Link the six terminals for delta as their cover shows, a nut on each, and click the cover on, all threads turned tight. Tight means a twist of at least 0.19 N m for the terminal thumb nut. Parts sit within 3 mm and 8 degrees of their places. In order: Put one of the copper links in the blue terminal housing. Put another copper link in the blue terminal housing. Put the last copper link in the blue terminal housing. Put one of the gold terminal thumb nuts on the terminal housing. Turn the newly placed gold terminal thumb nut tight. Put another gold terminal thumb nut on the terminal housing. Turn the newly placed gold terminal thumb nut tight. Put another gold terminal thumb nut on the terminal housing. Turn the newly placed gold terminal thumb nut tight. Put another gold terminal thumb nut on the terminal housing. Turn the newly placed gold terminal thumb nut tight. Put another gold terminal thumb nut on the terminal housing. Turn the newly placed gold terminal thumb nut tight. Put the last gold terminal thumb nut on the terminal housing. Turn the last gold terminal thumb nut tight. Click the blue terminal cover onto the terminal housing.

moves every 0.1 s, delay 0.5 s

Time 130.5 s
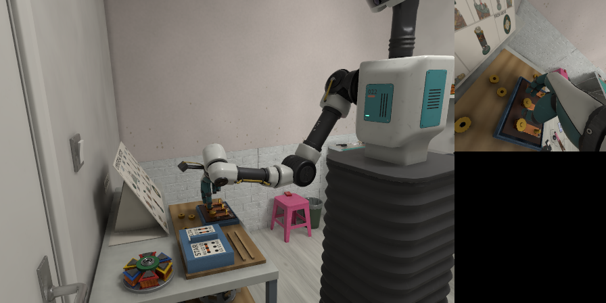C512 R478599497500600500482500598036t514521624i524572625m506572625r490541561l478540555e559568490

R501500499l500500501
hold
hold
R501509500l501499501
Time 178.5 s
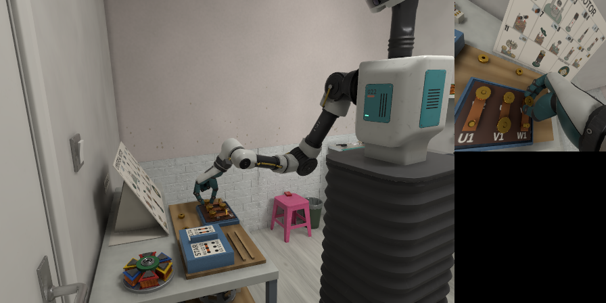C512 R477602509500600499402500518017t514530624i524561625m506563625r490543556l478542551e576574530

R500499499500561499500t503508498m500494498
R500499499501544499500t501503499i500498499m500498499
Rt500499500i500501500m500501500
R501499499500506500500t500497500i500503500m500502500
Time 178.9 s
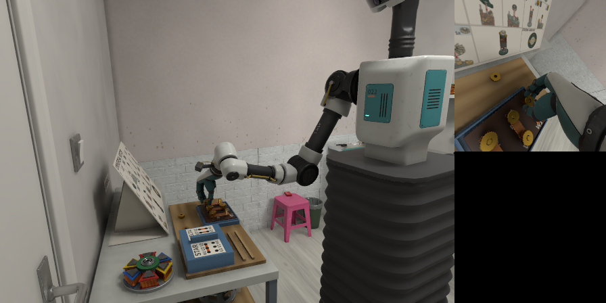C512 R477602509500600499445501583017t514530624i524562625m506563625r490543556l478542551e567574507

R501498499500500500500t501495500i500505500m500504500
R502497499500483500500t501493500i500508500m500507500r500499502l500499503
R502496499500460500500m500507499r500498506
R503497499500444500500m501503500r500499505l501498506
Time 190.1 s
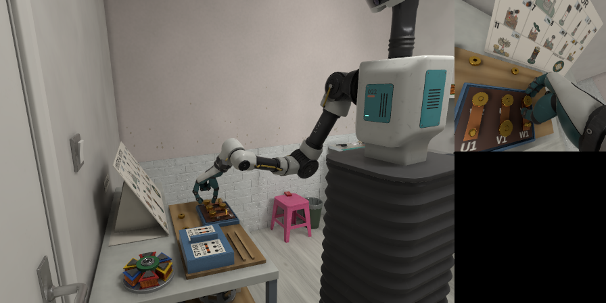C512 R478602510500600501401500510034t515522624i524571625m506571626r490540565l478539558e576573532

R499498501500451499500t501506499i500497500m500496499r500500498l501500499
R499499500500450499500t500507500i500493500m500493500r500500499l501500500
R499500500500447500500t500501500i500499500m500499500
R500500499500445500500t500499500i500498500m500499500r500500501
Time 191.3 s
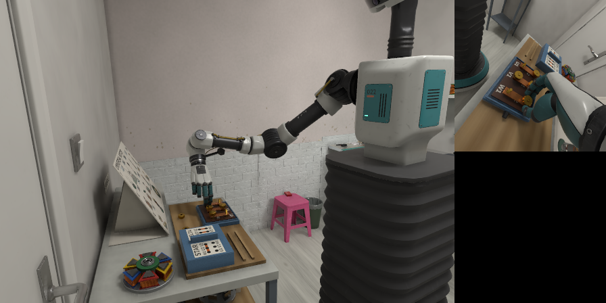C512 R477602509500600499525499403021t515528624i524564626m506563625r490541566l479539559e547553535

R503498500500552500500i499493498m499494498r500500497l501501498
R502498500499552500500l501501498
R502498499499551500500r500500497l501501498
R502498499499550500500r500500497l500500498
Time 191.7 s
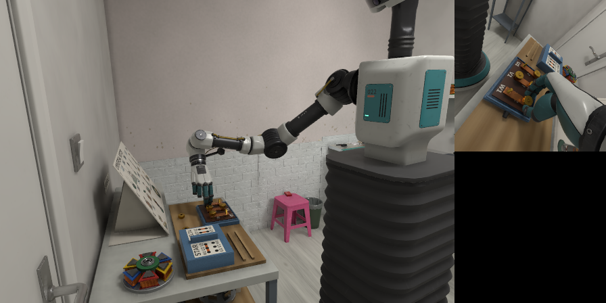C512 R477603510499600500523500403019t515529624i524563625m506563625r490541565l479539558e547553535

R502498498500550501500
R502498498500551501500r500501497l500500498
R502498499500553501500
R501498499500556500500
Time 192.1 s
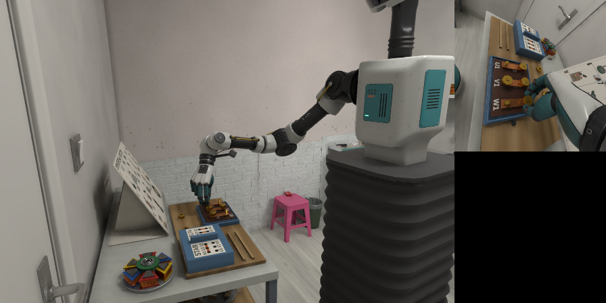C512 R477603510500600500462500407017t514531624i524563625m506563625r490540561l479540555e562555550

R501498499500558500500t502509498r500501499l500501499
R501499498500560500500
R501499498501561500500
R501498498501562499500t502509497r499501499
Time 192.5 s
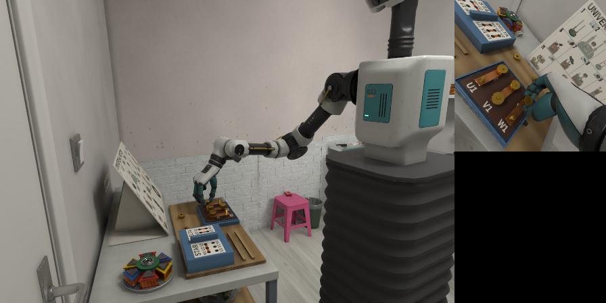C512 R477603510500600500414500450017t514530624i524563625m506563625r490541559l479540553e573562550

R501498498501562499500
R500498498501562500500
R500498498501562500500
R500498499500562500500
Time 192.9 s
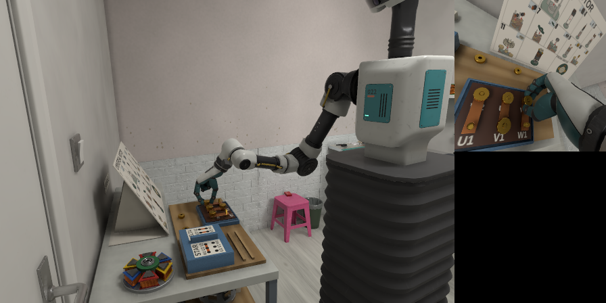C512 R477603510500600499402500522017t514530624i524563625m506562625r490542557l478541552e576574529

R500498499500559499500t502508498i499496499m500496499
R501498499501540499500t501503500i500499500m500499500
Rt500499500i500501500m500501500
R501498499500504500500t500497500i500503500m500503500
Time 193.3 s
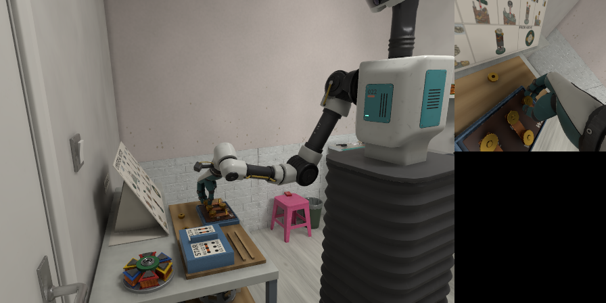C512 R477603510500600499449501586017t514530624i524562625m506562625r490543556l478542551e567574506

R501498499500497500500t501495500i500505500m500505500
R501497499500478500500t501493500i500508500m500509500r500500503l500499502
R502496499500456500500t501496500m500507500r500499504l501498505
R503496500500442500500m500503500r500498507l500499504
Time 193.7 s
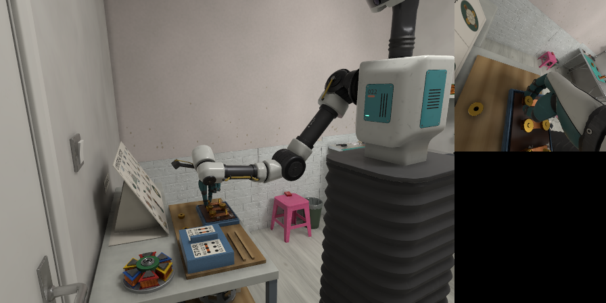C512 R477603510500600500518501598018t514529624i524563625m506563625r490543556l478542551e552564497

R503496500500439501500r500499504
R502498500500439501500r500501503l500500502
R501498500500439501500r500500502
R501498500501438501500r500500502
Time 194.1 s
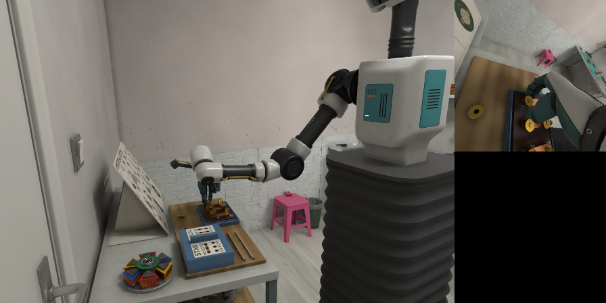C512 R477603509500600500513500599029t514524624i524568625m506568625r490542557l478541552e553565497

R501498500500438501500l501500502
R501499499500438500500r500500502
R501498499500440500500m501500500
R501498499500442500500r500499501l500499501
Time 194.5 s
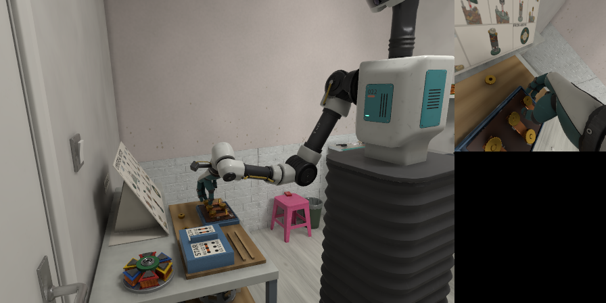C512 R478602509500600499440501580034t515522624i524572625m506571625r490541563l478540556e568575508

R501498500499445500500
R500499500499448499500
R499498501499450499500
R499498500499451500500i499499500m500499500
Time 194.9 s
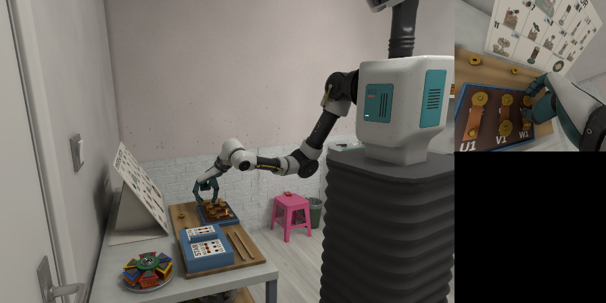C512 R478602510500600500401500510034t515522624i524572625m506571625r490541565l479540558e576573533

R499498501499451500500t501505499i499497499m499497499r500500499l501500499
R499499500500450500500t500507500i500492500m500493500r501500500l501500500
R499499500500447500500t500501500i500499500m500499500r501500500
R500500498500445500500t500499501i500500501m500499501r500500501
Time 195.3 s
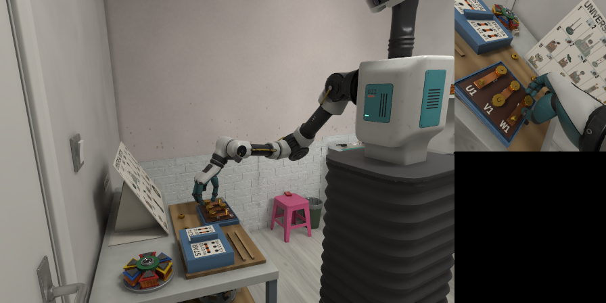C512 R478602510500600501420500440034t515522624i524572625m507571625r490540566l478539559e572560552

R500499498500459500500t500502501i500495500m500495500
R501498498500479499500i500495500m500495500
Rt500505500i500494500m500494500
Ri500499500m500499500
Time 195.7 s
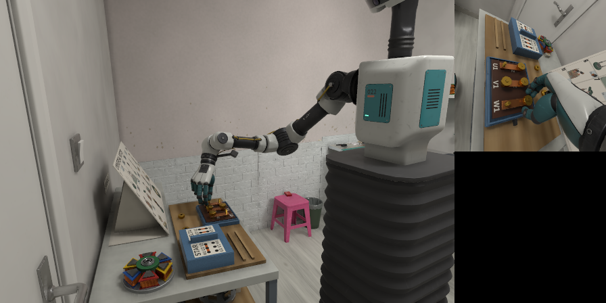C512 R477602510499600500472500404027t515526623i524569625m506568625r490540566l479539559e560555549

Rt500505499i499497499m500498499r500500499
R502499500501509500500t501509497i499495498m500495497r500500497l500500498
R502499501501528500500t502511497i499493498m500493497l501500497
R502498501500546500500r500500497
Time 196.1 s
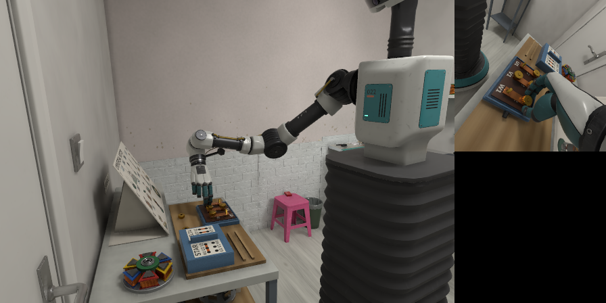C512 R477603510500600499525499403021t515528625i524565626m506564626r490540566l479539559e547553534

R503497500499553501500r500500497l501501497
R503498500499552501500r500500497
R503498499499550500500r500500497l500500498
R502498498500550500500r500500497l500500498
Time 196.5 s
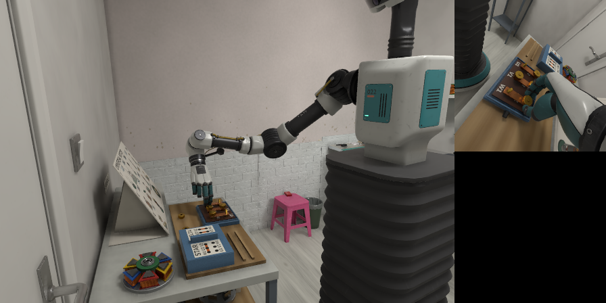C512 R477603510500600500523500403019t514530624i524564626m506563625r490540565l479539559e547553535

R502498498500550500500
R502498498500552501500t503509498r500501497l500501498
R502498498500553501500
R502498498500555501500
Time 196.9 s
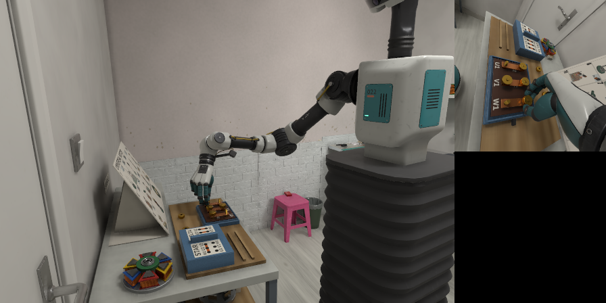C512 R477603510500600500462500407018t514531624i524564626m507563625r490540562l479540555e562555550

R501498498500558500500r499501499l500501499
R501498498500560500500
R501498497500562500500
R501498497501563500500t503510497m499495498r500501499l500501499
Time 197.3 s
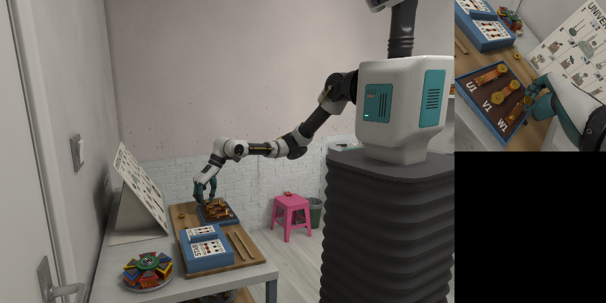C512 R477603510501600500413501450018t514531624i524564626m507563625r490540559l479540553e573561550

R500498497501562500500
R500498498501562500500
R499498498501562500500
R499498498500563500500
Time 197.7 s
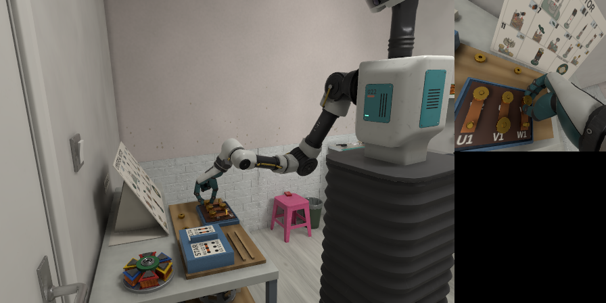C512 R478603510500600499402501521018t515530624i524564626m507562625r490541557l478541552e576574530

R499498498500559500500t502508498i499495499m500497499r500501500
R500497499501540500500t501503500i500498500m500499500
Rt500499500i500501500m500501500r500499500
Rt501497500i500503500m500503500r500499500
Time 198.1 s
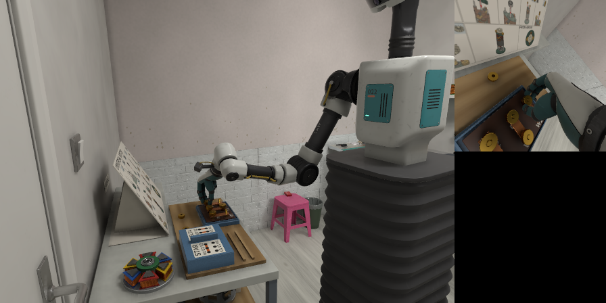C512 R478603510500600499448501585018t515530624i524564626m506562625r490542556l478542551e567574507

R500498499500497500500t501495500i500506500m500505500
R501497499500479500500t501492500i500508500m500508500r500499504l500498504
R502496500500457500500t501495500i500505500l500499503
R503496500500444501500r500499507l501498506
